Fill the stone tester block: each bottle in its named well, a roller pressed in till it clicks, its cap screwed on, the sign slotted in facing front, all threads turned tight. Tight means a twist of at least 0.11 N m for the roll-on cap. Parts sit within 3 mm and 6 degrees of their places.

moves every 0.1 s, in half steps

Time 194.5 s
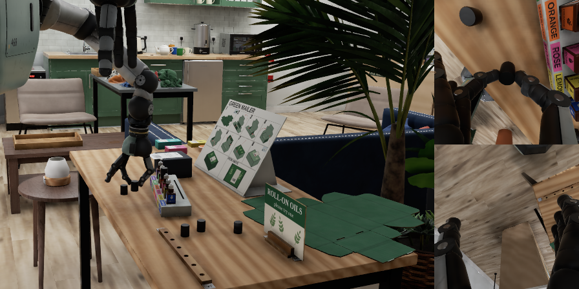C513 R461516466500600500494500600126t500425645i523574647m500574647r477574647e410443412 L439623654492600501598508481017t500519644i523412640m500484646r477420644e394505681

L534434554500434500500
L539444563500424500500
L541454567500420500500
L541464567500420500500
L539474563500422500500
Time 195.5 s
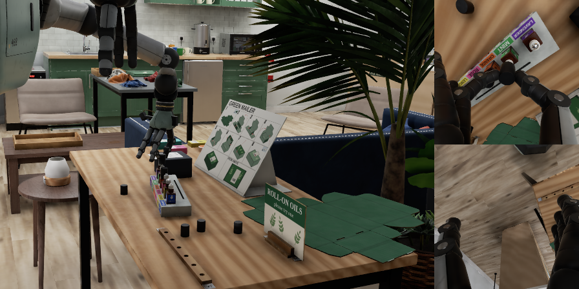C513 R461516466500600500494500600126t500425645i523574647m500574647r477574647e410443412 L457608683496600493553508584017t500519644i523411640m500484646r477422645e395501681

hold
L498498498500500500500
hold
hold
hold
L498502498500500498500
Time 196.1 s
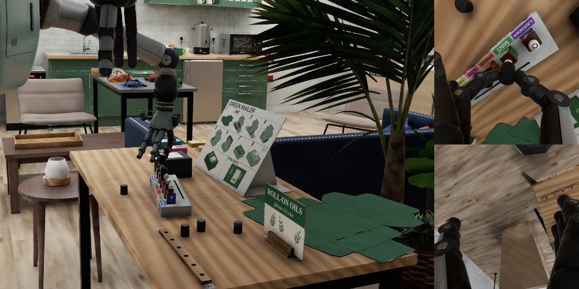C513 R461516466500600500494500600126t500425645i523574647m500574647r477574647e410443412 L457608683496600493553508584017t500519644i523411640m500484646r477422645e395501681

L497504496501500496500
L497506496
L498506498
L500508498
L500508498
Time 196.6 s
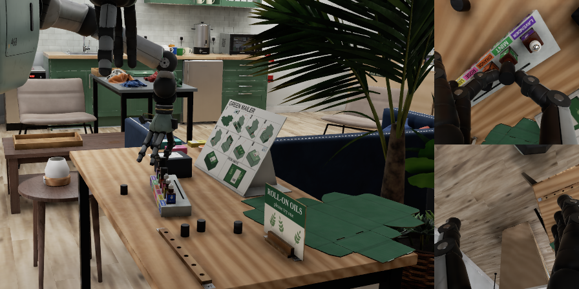C513 R461516466500600500494500600126t500425645i523574647m500574647r477574647e410443412 L457611683498600494553507584017t500519644i523411640m500484646r477422645e395502681

L498508498
L498508498
L498508498
L498508498
L498508498
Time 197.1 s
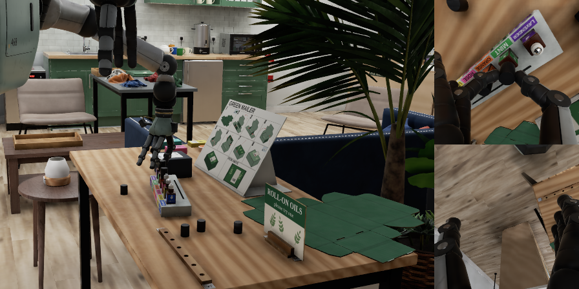C513 R461516466500600500494500600126t500425645i523574647m500574647r477574647e410443412 L457614683498600494553507584017t500519644i523411640m500484646r477422645e396503681

L500506498
L500502498
hold
L498498498
hold
L498498498500502500500
